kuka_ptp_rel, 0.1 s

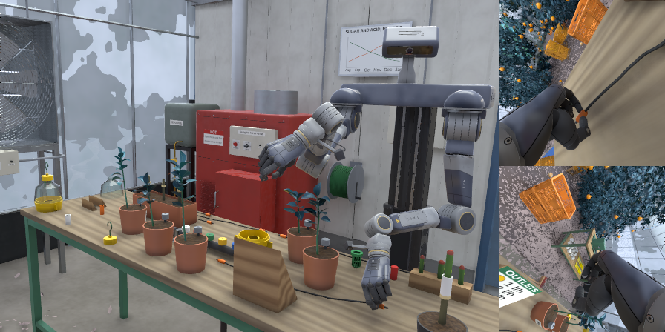R joints -8 68 -29 58 -19 -98 6, 664 -137 390, 0 -61 -79, 100 0 0, 13, tips 17 27 107, 17 67 108, 6 43 74, -10 40 66, -21 39 60. L joints 13 11 -45 78 -32 -67 35, 488 144 36, -1 37 -93, -100 -3 0, 2, tips 19 -34 107, 18 -58 108, 6 -44 63, -10 -41 56, -22 -42 51. Torso joints 763. Base. Camera 1546 528 624, -76 -63 -18, -64 77 3

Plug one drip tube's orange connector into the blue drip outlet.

R: GRIP(13.1)
L: PTP_REL {A1 -0.23, A2 0.53, A3 0.34, A4 3.31, A5 0.99, A6 -3.14, A7 -2.10}
L: GRIP(0.0)
L: SET_middle({middle_x 0.0, middle_y -0.9, middle_z -1.0})
